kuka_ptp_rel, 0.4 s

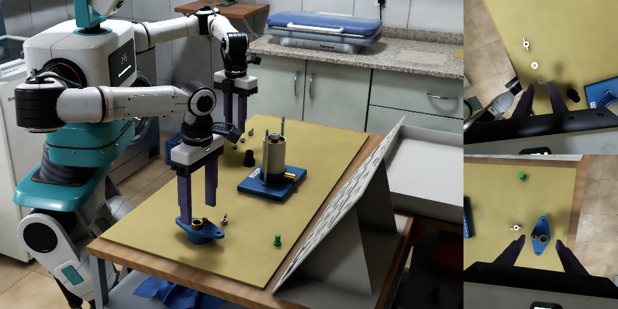R joints 124 66 -124 109 -78 84 63, 417 -347 86, -1 0 -100, -41 -91 0, 82. L joints 98 40 -94 108 -84 89 -51, 428 153 79, 0 0 -100, 87 -49 0, 36. Torso joints 321. Base. Camera 636 -1382 713, -13 90 -42, 99 14 1

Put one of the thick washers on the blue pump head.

R: PTP_REL {A1 -4.30, A2 0.97, A3 2.35, A4 0.55, A5 -2.67, A6 -1.43, A7 0.94}
